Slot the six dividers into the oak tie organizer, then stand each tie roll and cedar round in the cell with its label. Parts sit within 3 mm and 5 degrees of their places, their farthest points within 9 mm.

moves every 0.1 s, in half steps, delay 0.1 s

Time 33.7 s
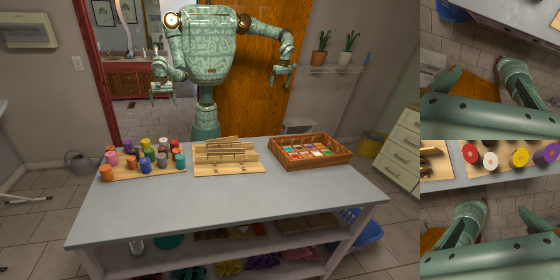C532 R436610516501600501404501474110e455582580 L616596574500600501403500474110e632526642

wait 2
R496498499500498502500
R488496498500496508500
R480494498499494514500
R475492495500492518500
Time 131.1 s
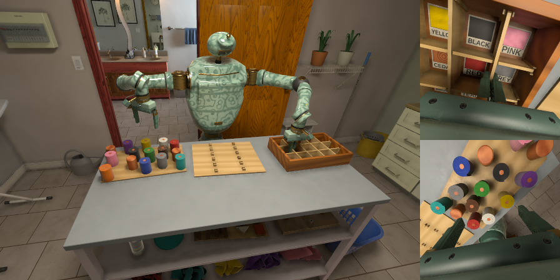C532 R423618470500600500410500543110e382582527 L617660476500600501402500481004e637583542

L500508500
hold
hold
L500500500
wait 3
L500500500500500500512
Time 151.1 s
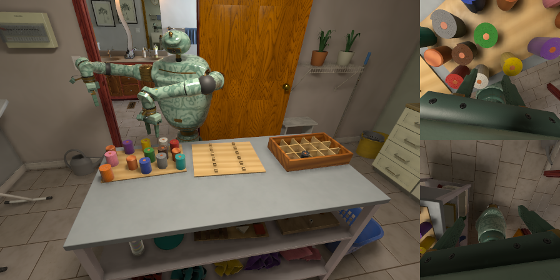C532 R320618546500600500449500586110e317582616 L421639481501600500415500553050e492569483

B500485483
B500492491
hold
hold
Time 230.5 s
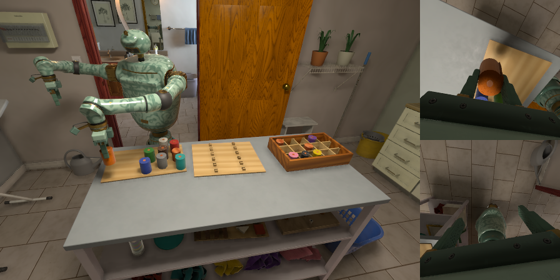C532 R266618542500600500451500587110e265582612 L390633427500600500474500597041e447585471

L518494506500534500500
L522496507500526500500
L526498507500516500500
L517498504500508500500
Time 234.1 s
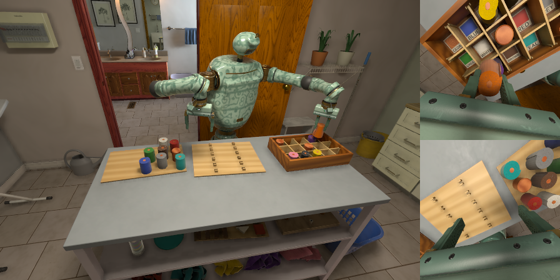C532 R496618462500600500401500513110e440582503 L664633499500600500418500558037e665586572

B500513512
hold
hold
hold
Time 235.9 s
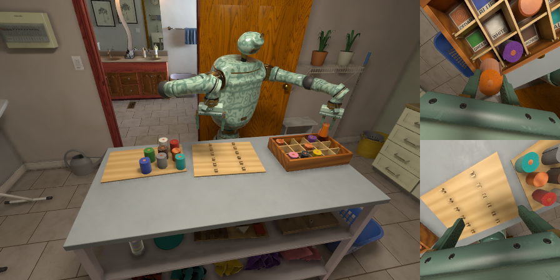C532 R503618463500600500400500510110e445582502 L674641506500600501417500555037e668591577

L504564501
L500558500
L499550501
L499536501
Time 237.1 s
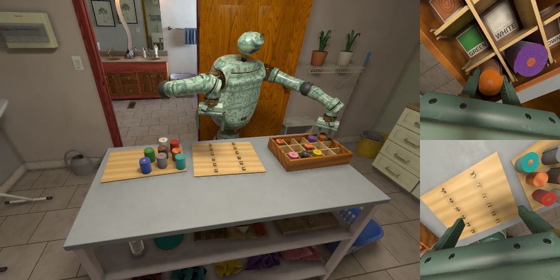C532 R503618463500600500400500510110e445582502 L674657506500600500417500555050e667600578

hold
L500496500
L500476500
L499454501
L496442507500492500500
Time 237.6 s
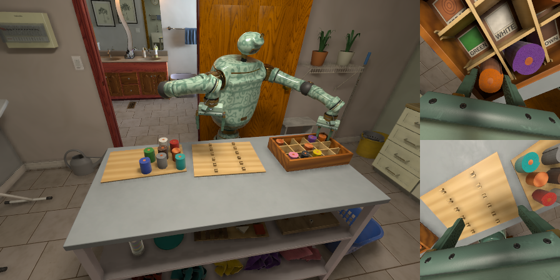C532 R503618463500600500400500510110e445582502 L674652506500600500417500555050e668598578

L495442512500482500500
L494454516501472501500
L489464517501466501500
L487476520500462500500
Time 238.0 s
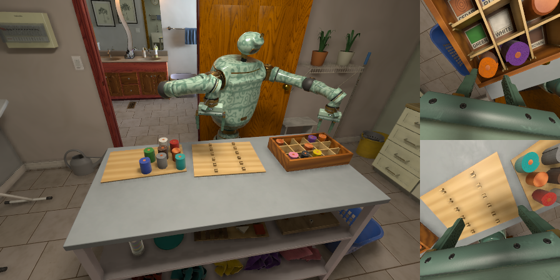C532 R503618463500600500400500510110e445582502 L673642508500600501408500539050e670592580

L485482525500462500500
L486486527500462500500
L484492526501462501500
L483494528501462501500
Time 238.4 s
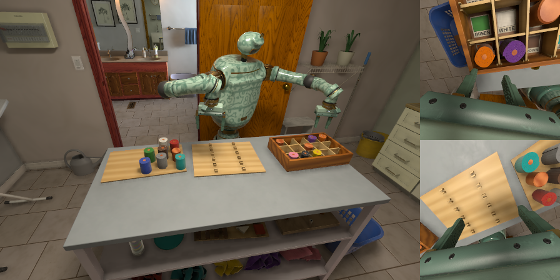C532 R503618463500600500400500510110e445582502 L670640514500600500401500511050e674589586

L483496528500464500500
L484498529500462500500
L483500530501462501500
L481500529501462501500
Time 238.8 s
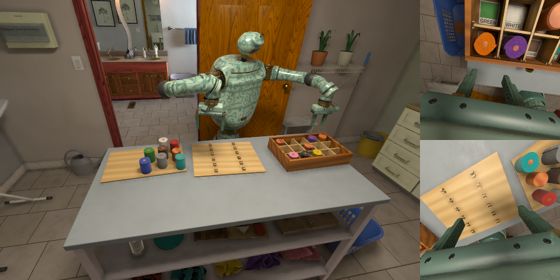C532 R503618463500600500400500510110e445582502 L666639520500600501401500484050e676586591

L481500532500464500500
L479498535500474500500
L480498533499486501500
L488500522500494500500
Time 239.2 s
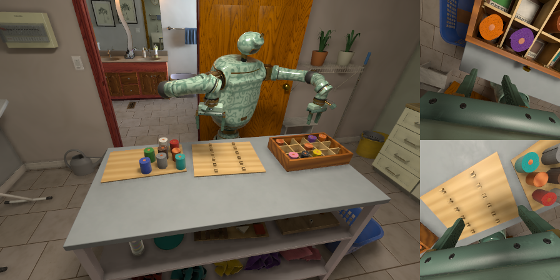C532 R503618463500600500400500510110e445582502 L662639526500600500407500464050e679584597

L496500507501498501500
hold
hold
hold
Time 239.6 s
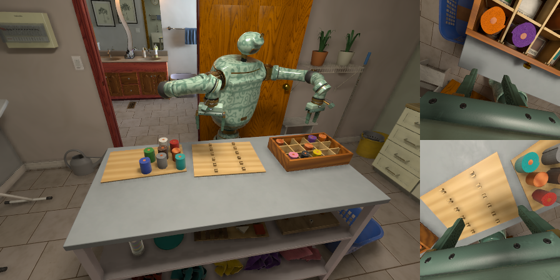C532 R503618463500600500400500510110e445582502 L661639527500600501407500464050e679584597

B500497495
B500491486
B501485475
B501479465
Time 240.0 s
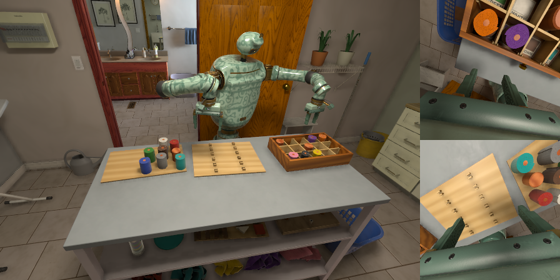C532 R496618463500600500401500514110e439582504 L656639521499600501406500467050e676584590

B500473456
B500468448
B500464441
L497498501 B500460435
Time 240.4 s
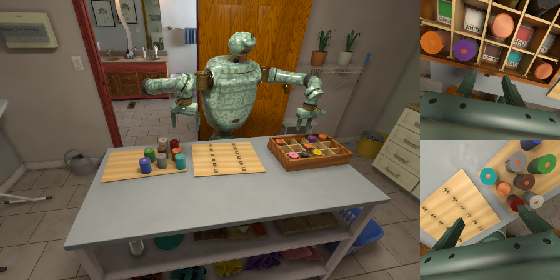C532 R464618465500600500404500528110e414582514 L631639497499600501402500482050e661584563

B499456429
B499454423
B499452420
B499450418
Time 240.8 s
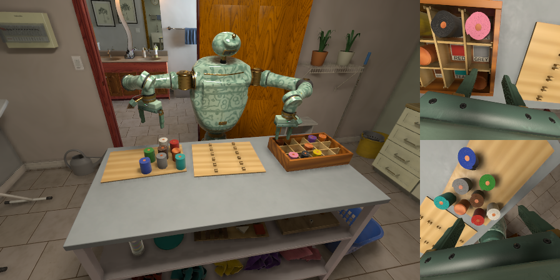C532 R418618476500600500413500549110e380582535 L589639470500600501400500504050e632584528

B499450418
B499450417
B499452421
B499453423
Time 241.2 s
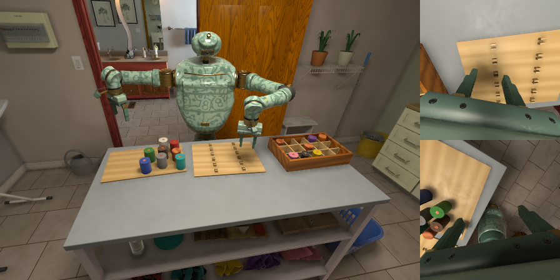C532 R372618499500600500427500569110e350582565 L537639452500600501404500528050e593584498

B500457430
B500460434
B500465442
B500469449
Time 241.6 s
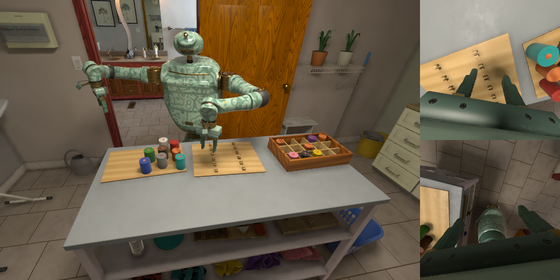C532 R340618525501600500442500581110e332582595 L492639448500600501411500546050e557584481

B500474457
B500480467
B501486477
B501492487
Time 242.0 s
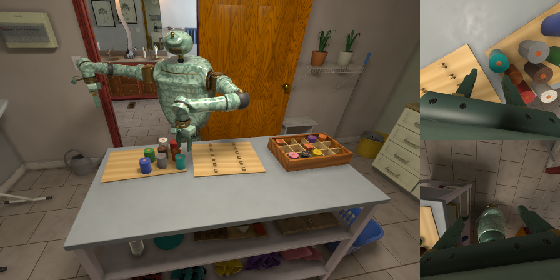C532 R325618542501600500451500587110e324582612 L469639449501600501417500555050e536584475

hold
hold
hold
hold
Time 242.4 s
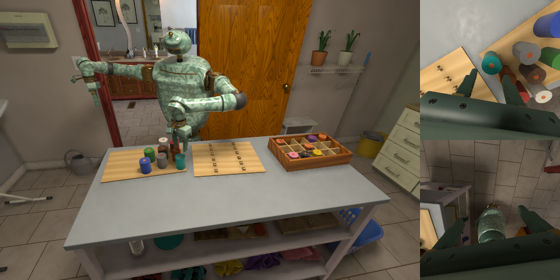C532 R325618543500600500451500587110e324582613 L467639449500600501417500556050e535584475

hold
L496518499500500500512
L493536497
L493542497498500500500
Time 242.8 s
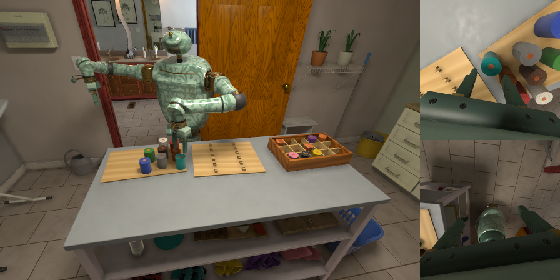C532 R325618543500600500451500587110e324582613 L466643448500600501417500556062e534586474

L496536499
L498520500
L500508502
hold
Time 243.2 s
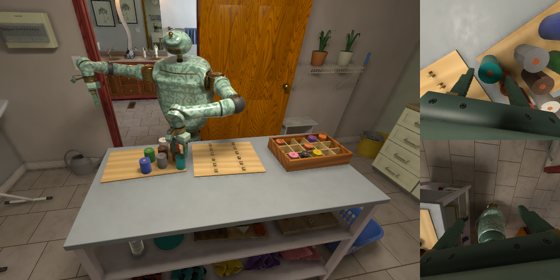C532 R325618543500600500451500587110e324582613 L466648448500600500417500556062e533589474

hold
L500508500
L500520502500498500500
L500530502
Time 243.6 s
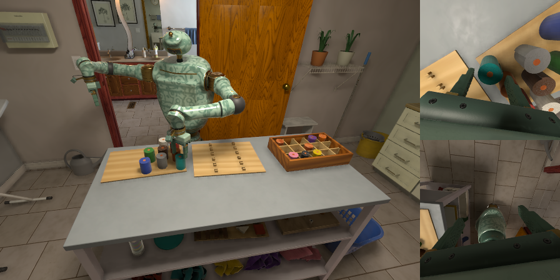C532 R325618543500600500451500587110e324582613 L466650448500600500417500555062e533591474

L500532500
L500530500
L502524502
L502514502
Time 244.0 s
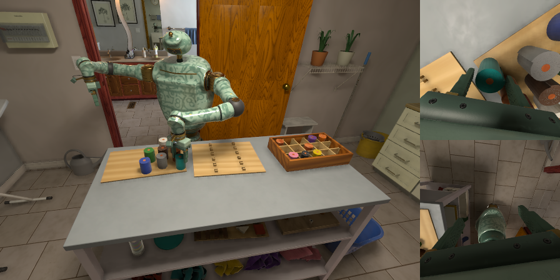C532 R325618543500600500451500587110e324582613 L466657448500600500417500555062e533594475

hold
hold
hold
L500498500500500500478
hold
